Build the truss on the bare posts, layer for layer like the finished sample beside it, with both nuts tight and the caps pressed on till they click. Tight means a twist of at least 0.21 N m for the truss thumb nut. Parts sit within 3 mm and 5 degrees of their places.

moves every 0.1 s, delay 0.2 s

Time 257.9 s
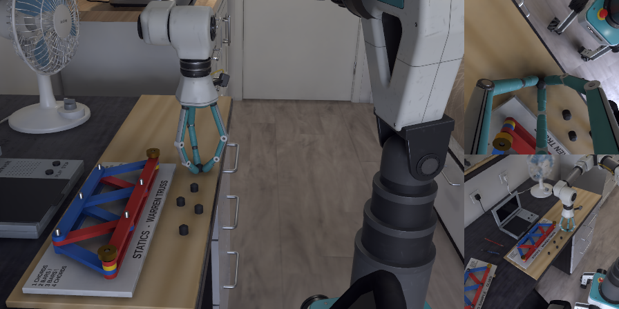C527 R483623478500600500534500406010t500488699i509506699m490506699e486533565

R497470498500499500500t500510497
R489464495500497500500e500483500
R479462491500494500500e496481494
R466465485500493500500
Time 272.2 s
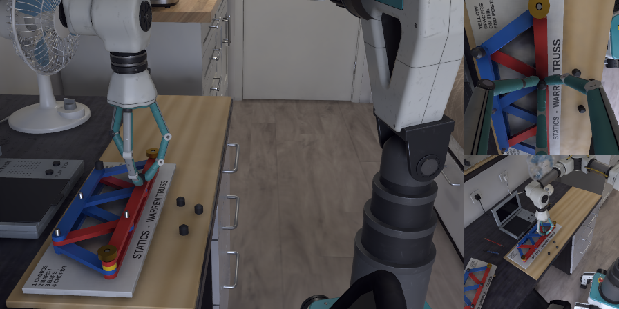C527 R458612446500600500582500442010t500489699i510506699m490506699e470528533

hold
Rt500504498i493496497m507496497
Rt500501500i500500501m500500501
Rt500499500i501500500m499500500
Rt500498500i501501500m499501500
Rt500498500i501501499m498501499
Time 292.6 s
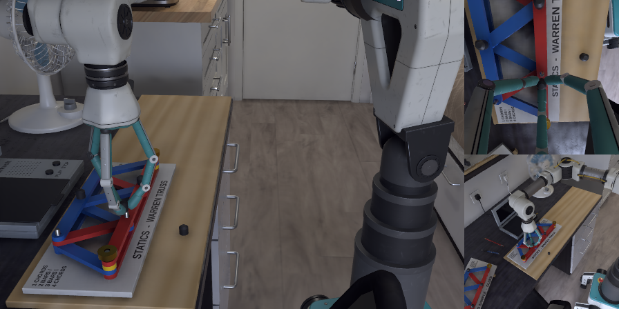C527 R456607416500600500582500442010t500489699i510506699m490507699e466528504

R501499499
R501500500
R501501504
R502503508
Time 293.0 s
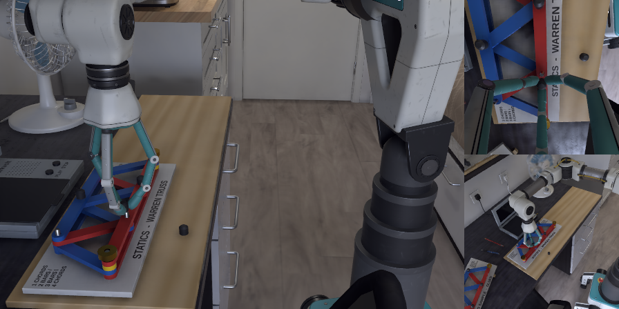C527 R456607416500600500582500442010t500489699i510506699m490507699e466527504

R502504508e500500507
R502505504i487492494m512491495
R502505501
R502505499
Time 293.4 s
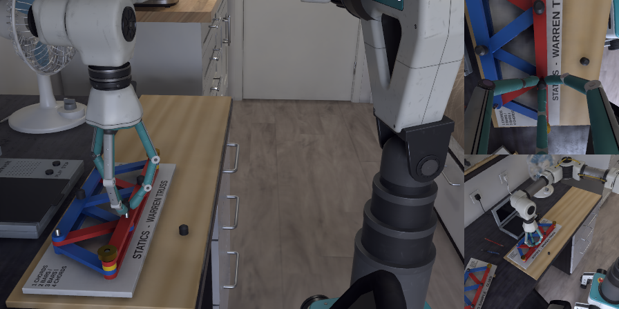C527 R457609418500600500582500442010t500489699i510506699m490507699e466528506

R501505499
R501505499
hold
hold
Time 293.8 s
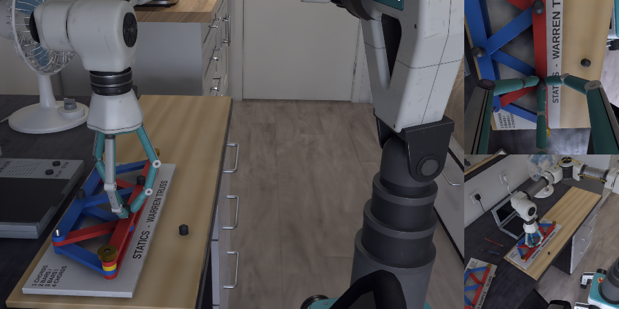C527 R457611418500600500582500442010t500489699i509506699m489506699e466528506

hold
hold
Rt500505499i494495498m506496498
Rt500501500i500500501m500500501
Rt500499500i501501500m499500500
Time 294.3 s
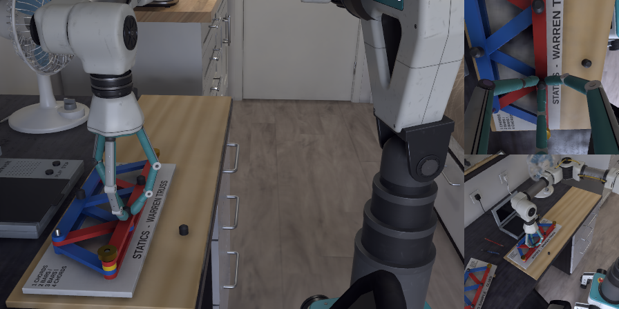C527 R457612418500600500582500442010t500489699i510506699m489506699e466529506

Rt500499499i501501499m499501499
Rt500498499i501501499m498501499
Rt500497500i502501500m498501500
Ri502501500m498501500
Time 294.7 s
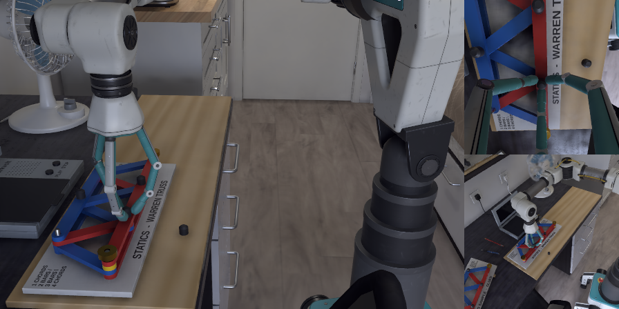C527 R457612418500600500582500442015t500487699i512507699m488507699e466529506

Rt500497500i502501500
R501497500t500498500i502501500m499501500
R501493500
R501489499m499501501
R502486498
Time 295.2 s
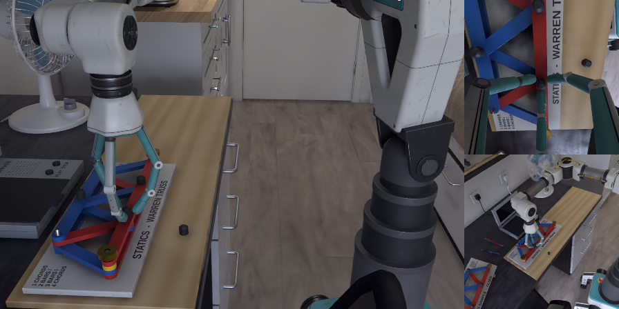C527 R457612418500600500582500442021t500483699i514509699m486508699e466529506

R505487497
R508490494i501500500
R511494493
R510498492
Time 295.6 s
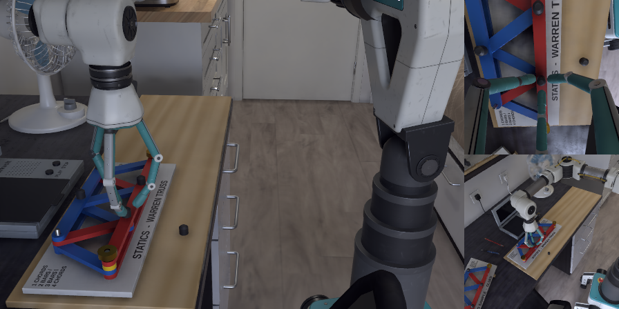C527 R457608418500600500582500442023t500482699i515509699m484509700e466527506

R508502494
R504505497
R501508500
R499509501
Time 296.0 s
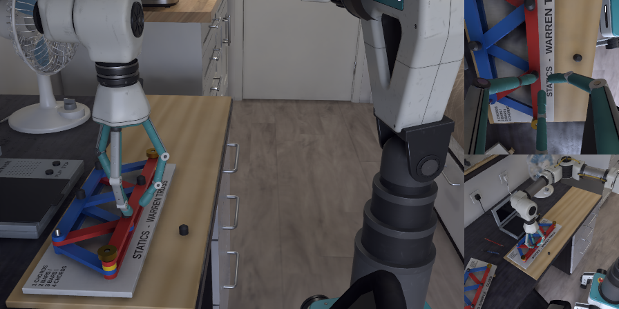C527 R460607416500600500582500442023t500482699i516509699m484509700e466526504

R499512501
R499515501
R499517501t500497502
Rt500495504
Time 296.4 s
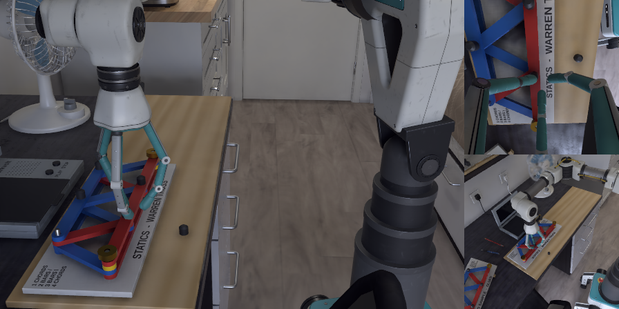C527 R460608416499600500582501442022t500485698i516509699m484509700e466527504

Rt500493505
Rt500491505
Rt500490506
Rt500489506
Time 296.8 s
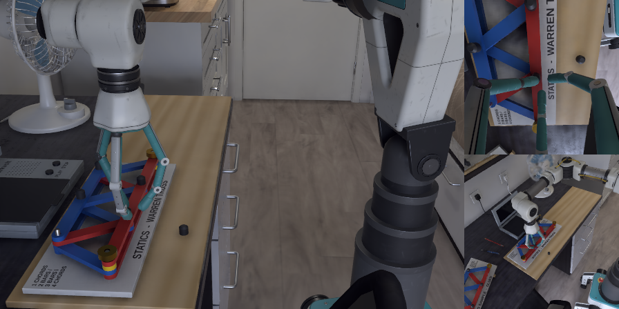C527 R459609416498600500581502442019t500488697i516509699m484509700e466527504

R501514499t500488506
R502511498t500487506
R502506498t500486505
R502500498t500486505
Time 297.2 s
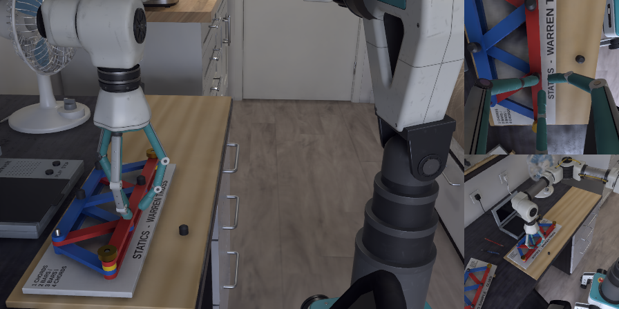C527 R459609416498600501581502442020t500487698i516509699m484509700e466527503

R502494499t500487504
R504489500
R507485502t500493501
R517484505t500506498
